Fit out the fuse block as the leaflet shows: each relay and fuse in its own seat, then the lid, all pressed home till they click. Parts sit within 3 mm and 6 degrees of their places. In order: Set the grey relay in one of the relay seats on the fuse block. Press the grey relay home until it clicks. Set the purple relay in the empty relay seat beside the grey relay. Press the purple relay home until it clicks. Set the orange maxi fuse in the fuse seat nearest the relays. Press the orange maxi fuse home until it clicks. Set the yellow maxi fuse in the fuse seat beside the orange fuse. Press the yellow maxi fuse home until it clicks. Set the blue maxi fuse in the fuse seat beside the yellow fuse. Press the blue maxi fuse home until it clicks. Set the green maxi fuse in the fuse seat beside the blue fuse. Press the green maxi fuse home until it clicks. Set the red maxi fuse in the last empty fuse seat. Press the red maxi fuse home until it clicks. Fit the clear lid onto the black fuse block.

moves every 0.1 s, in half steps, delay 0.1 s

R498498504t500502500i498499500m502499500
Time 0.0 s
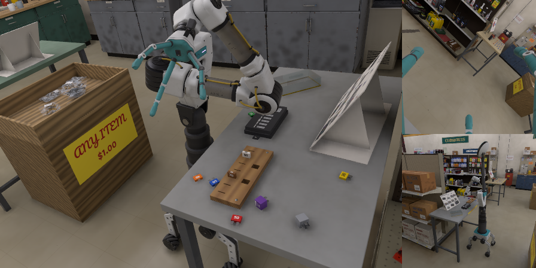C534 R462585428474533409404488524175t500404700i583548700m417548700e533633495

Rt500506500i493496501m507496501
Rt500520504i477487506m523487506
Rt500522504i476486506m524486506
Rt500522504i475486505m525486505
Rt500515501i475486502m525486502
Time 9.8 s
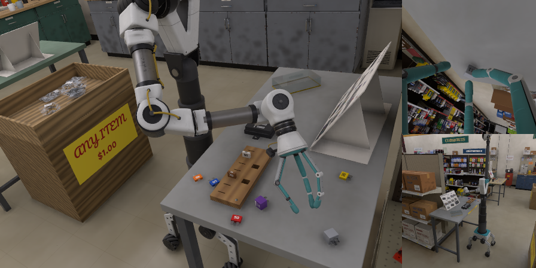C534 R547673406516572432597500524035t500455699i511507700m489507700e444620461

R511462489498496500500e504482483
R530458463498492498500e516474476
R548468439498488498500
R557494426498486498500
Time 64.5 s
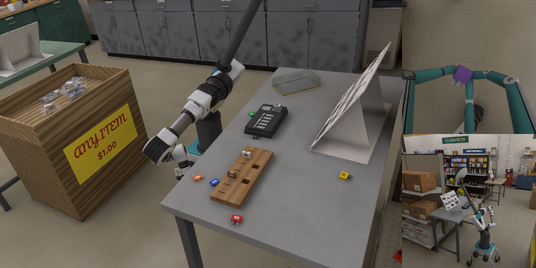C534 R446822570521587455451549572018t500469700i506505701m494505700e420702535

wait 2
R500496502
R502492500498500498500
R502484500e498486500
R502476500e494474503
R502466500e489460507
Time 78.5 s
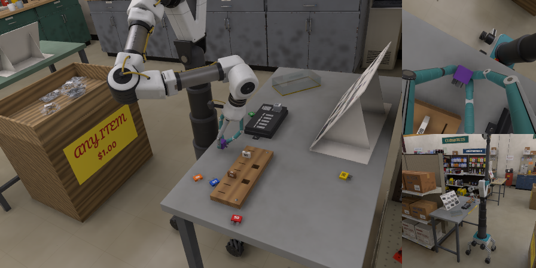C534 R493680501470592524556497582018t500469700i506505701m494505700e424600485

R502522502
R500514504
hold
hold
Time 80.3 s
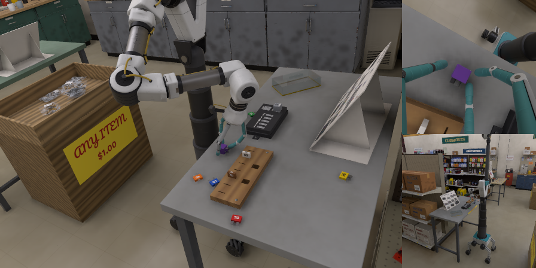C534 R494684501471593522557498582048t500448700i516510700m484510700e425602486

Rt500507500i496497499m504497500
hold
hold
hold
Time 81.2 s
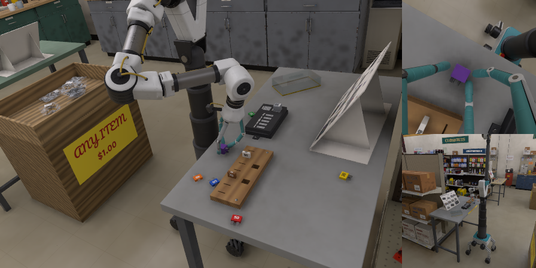C534 R494683501478596517557499582035t500455699i512507699m488507700e420599486

R484492518458500438500
R486492520457500436500
R488494521460498438500
R490494521462498440500
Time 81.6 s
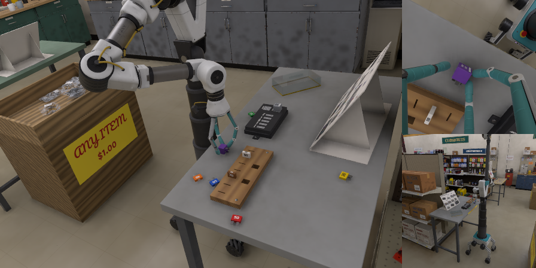C534 R493683501503600497557500582035t500455699i512507699m488507700e403585487

R488498523462496441500
R488500521464496443500
R488508521467496447500
R488512517471496455500
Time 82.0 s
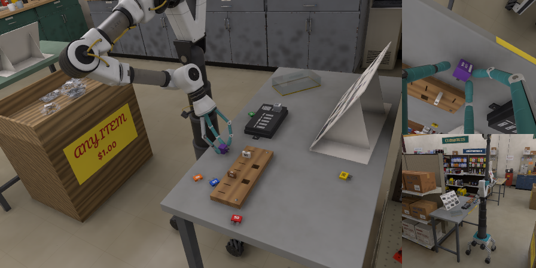C534 R493683501533591476557500582035t500455699i512507699m488507700e394575489

R491512513476496464500
R493508509483498476500
hold
hold
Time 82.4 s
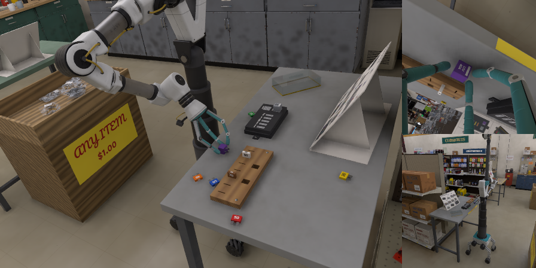C534 R493684502554576463556500583035t500455699i512507699m488507700e390578493

hold
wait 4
R502498502
R504498502
hold
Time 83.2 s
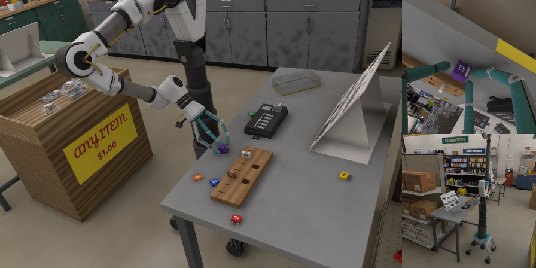C534 R493684502556573462556500583035t500455699i512507699m488507700e390578493

hold
hold
Rt500507500i494496500m506496500
Rt500516500
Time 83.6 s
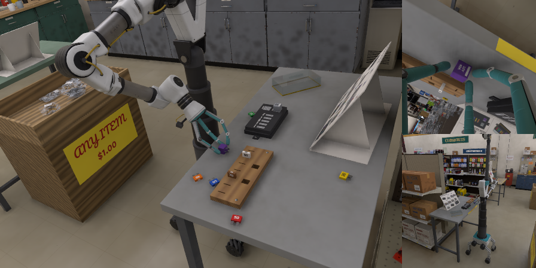C534 R493684502556573462556500583035t500455699i512507699m489507700e390578494

hold
Rt500510500
Rt500509500i498498500m502498499
Rt500512499i497496499m503496498
Rt500515498i496494499m504494498
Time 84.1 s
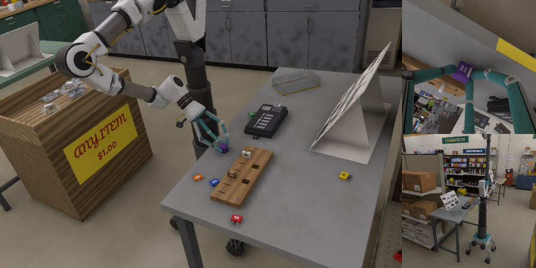C534 R493684502556573462556500583020t500468700i507505700m493505700e390578494

Rt500516496i495491497m504492496
Rt500516495i495489496m505489496
Rt500517494i495486495m505486495
hold
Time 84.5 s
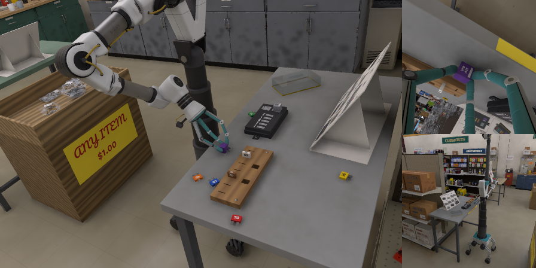C534 R493684502556573462556500583018t500470700i506506700m494506700e390578494

hold
hold
R507476507508502497500
R518456514518506494500
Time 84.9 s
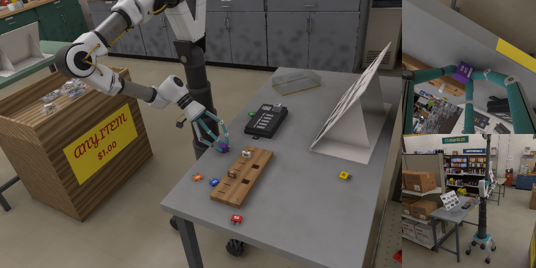C534 R493684502556573462556500583018t500469699i506505700m494505699e390579494

R535438527535514490500
R550436539553522487500
R563440550567528487500
R570448557575532488500
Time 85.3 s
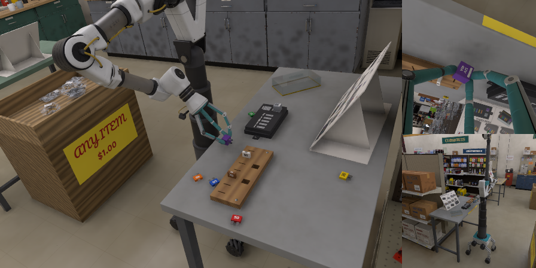C534 R498676506558577472562481576018t500469699i506505700m494504699e392572490

R574456559580534492500
R576462561582536496500
R576468559582538500500
R578472560583538504500
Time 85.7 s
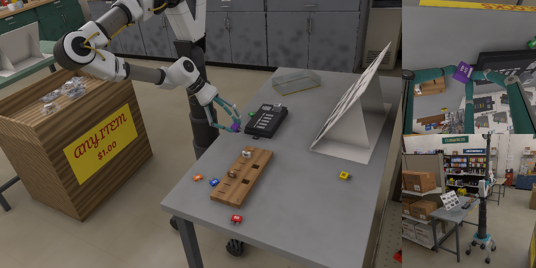C534 R509670516558581495572452549018t500469699i506505700m494504699e394569488

R578478560581538510500
R579482562582536514500
R579486564580536520500
R577490565581536524500
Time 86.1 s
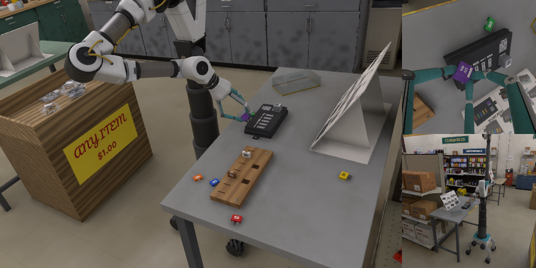C534 R521667526556581519581442509018t500469699i506505700m494504699e397579488

R577494567579534528500
R577496567578532532500
R579500566576532539500
R577506565574530541500
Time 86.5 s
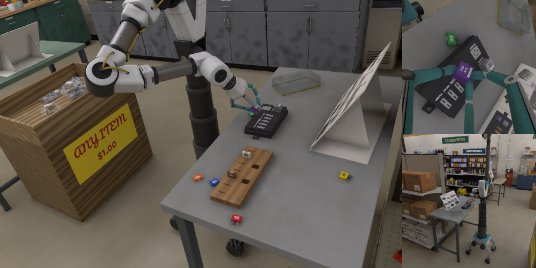C534 R532666537550576542587459472018t500469699i506505700m494504699e407593489

R570512561566526540500
R560518552556520537500
R544522540541514528500
R529524529528508521500
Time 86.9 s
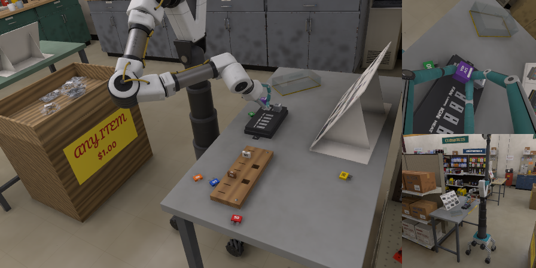C534 R542668546542568561586491451018t500469699i506505700m494504699e421607490

R516518519
hold
R503504506502502502500
hold
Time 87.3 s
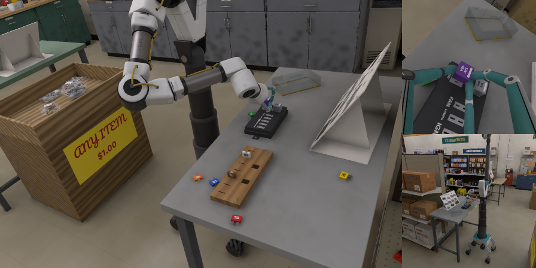C534 R545671549539564566585502448018t500469699i506505700m494504699e427612492

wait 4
R498498502
hold
hold
R496502504494500501500
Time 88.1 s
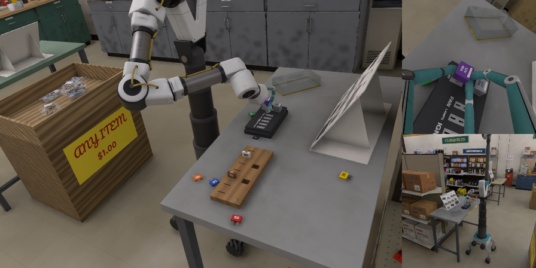C534 R545671549539564566585502447018t500469699i506505700m494504699e426612492

R496508504490500499500
R497510506490500499500
R501510506
R503508506
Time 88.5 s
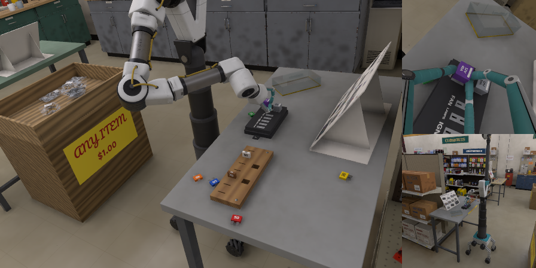C534 R545673549539567563585500447018t500469699i506505700m494504699e426612493

R503508506
R500508504
R500506504
R500506502
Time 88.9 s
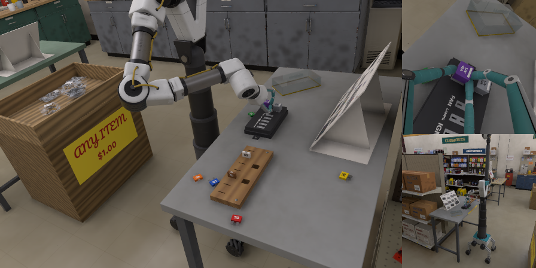C534 R545674550539567563585499447018t500469699i506505699m494504699e426613493

hold
R498504502
hold
hold
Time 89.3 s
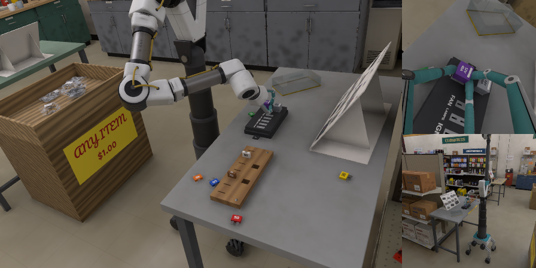C534 R545675549540567563585499447018t500469699i506504699m494504699e426613493

Rt500481500i507504500m493504500
Rt500480500i510506500m490506500
Rt500479500i512508500m487507500
Rt500492500i504503501m493504501
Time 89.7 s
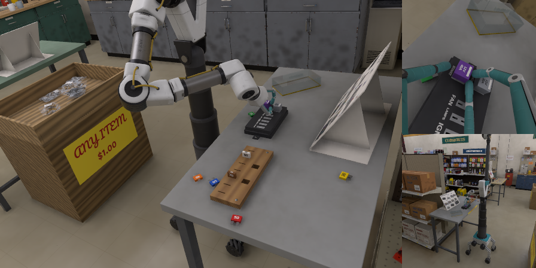C534 R545675549539567563585499447033t500456699i511506699m490506699e426613493

Rt500503500i497498500m501499501
Rt500507500i494496500m506496502
Rt500507500m509493502
Rm506496500
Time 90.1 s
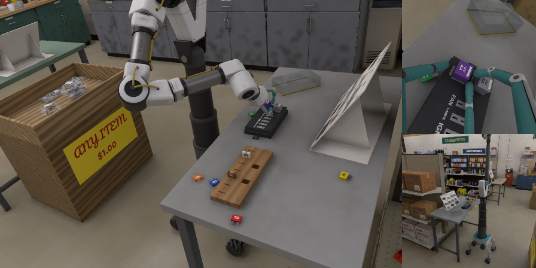C534 R545675549539567563585499447037t500453699i512508699m488507700e426613493

Rm500499499
Rm496502498
Rm493504497
R500498502m497502499
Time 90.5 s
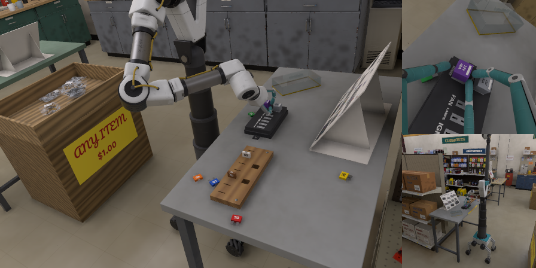C534 R545675549539567563585499447033t500455699i511507699m491505699e426613493

Rm500500501
hold
R500494502
R502474502
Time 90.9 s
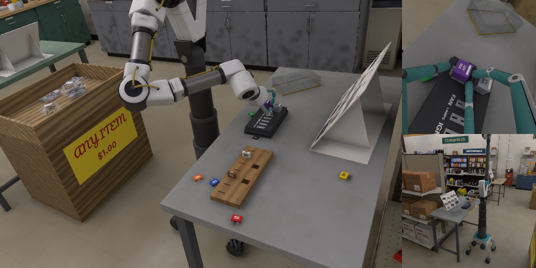C534 R545675549539567563585499447035t500455699i511507699m488507699e426613493

R504452502496500500500
R516442500475504494500
R526442499453506489500i501500500
R528458501446506485500
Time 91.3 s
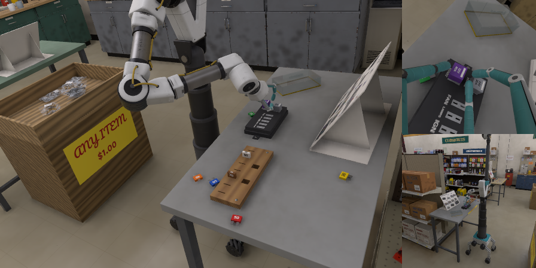C534 R546669549540570558585495447034t500455699i511507699m489507699e427612492

R524472504452506487500
R518488502469506489500
R510502501
R506510501492502497500
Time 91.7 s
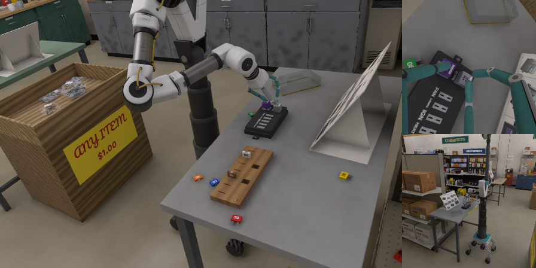C534 R550666547546579541583479448035t500455699i512507699m489507699e429614494

R504516500
R506518499
R506522497t500499501
R502526498t500495502
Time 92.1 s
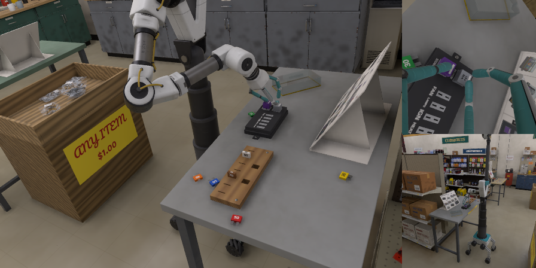C534 R552668547548579538582476448032t500459698i512507699m489507699e430616495

R500528500t500490503
R498528498t500487503
R498526498t500484502
R500508502t500481502
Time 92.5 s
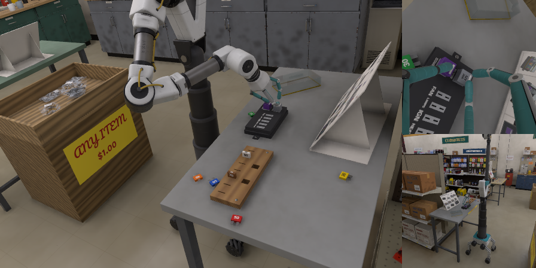C534 R552669546547579539582477448033t500458700i512507699m489507699e430616495

R500490504t500481501
R501468506t500481501
R497450508t500484499
R499450506t500501498
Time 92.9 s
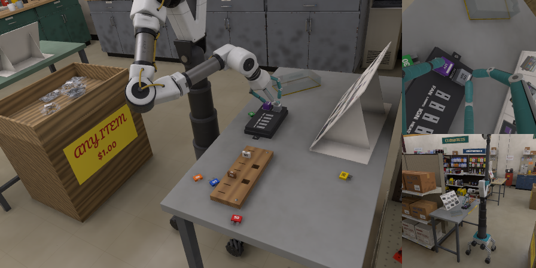C534 R552667546547580538582477448046t500439701i512507699m489507699e431616494

Rt500514499
Rt500515500
Rt500511500
R498496502
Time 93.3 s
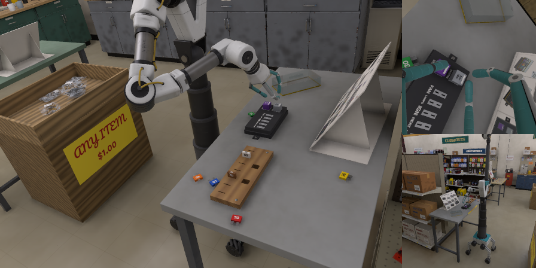C534 R552662546547580537582476448037t500452700i512507699m489507699e431614493

hold
Ri496497500m504498500
hold
hold
hold
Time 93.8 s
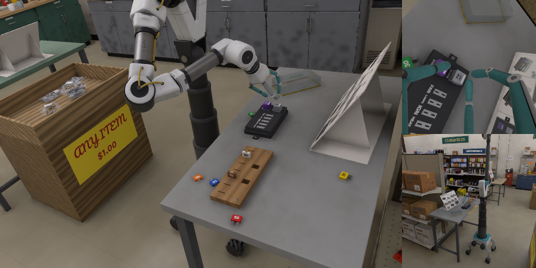C534 R552662546548580537582476448031t500455699i509505699m491505699e431614493

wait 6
R489488491507506507500
R474478477514514515500
R451476451523528526500
R431482433530538537500
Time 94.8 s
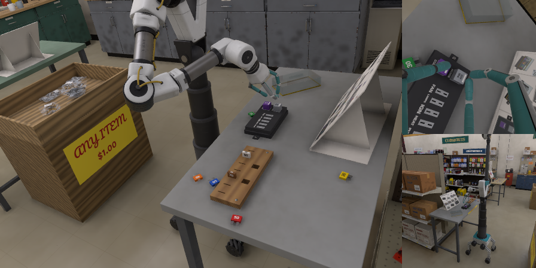C534 R551661545546580538581479445029t500455699i508504699m493505699e430613492

R417490416537548547500
R408496407539552552500
R406502401540556556500
R404506401536558559500
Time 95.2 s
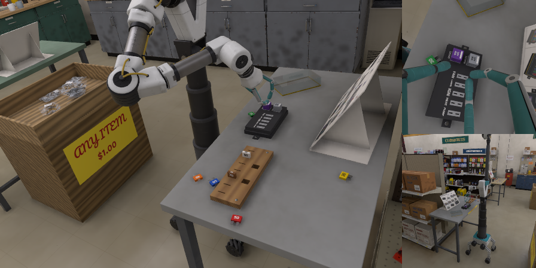C534 R538659533538582543568507427029t500455699i508504699m493505699e421601487

R402510401534558561500
R402512401532558563500
R401514399529558565500
R401516399527558566500
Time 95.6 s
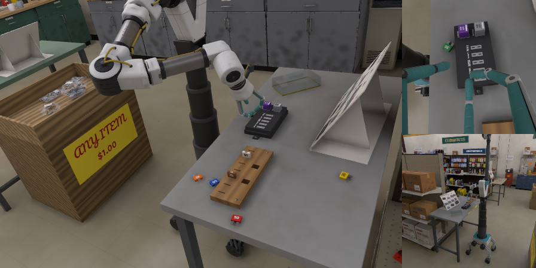C534 R523661518526583549535539415029t500455699i508504699m493505699e413589483

R401516399523558566500
R402518401521558566500
R402520401517558569500
R402522401515556571500
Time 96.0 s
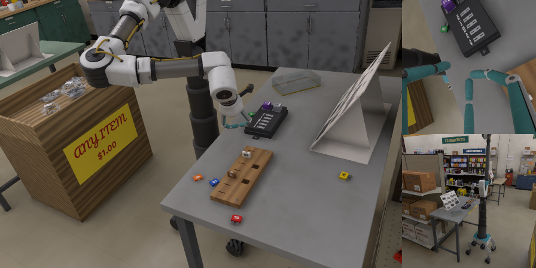C534 R507664502513583554492556417029t500455699i508504699m493505699e410581482

R402524401511556571500
R402526401509556571500
R400528401505556572500
R402528401501554572500
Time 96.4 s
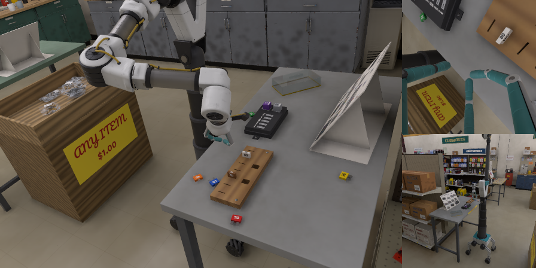C534 R493667489501581558453552429029t500455699i508504699m493505699e411581481

R400530401499552574500
R402532405497552575500
R411532414495546567500
R422532427494540559500
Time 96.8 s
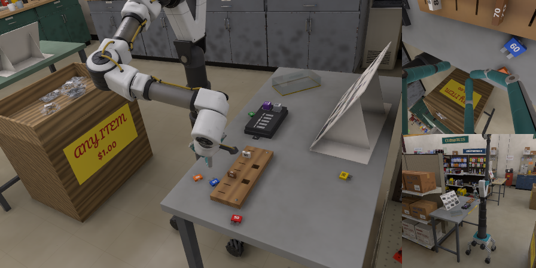C534 R477672473489578562419528449029t500455699i508504699m493505699e416585481

R442528445492528545500
R460524464495520533500
R476516480
R487508493497504510500
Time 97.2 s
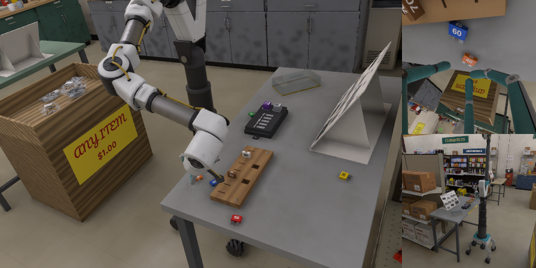C534 R464677462479574564405501468029t500455699i508504699m493505699e423590480

hold
hold
hold
R499512512498502500500
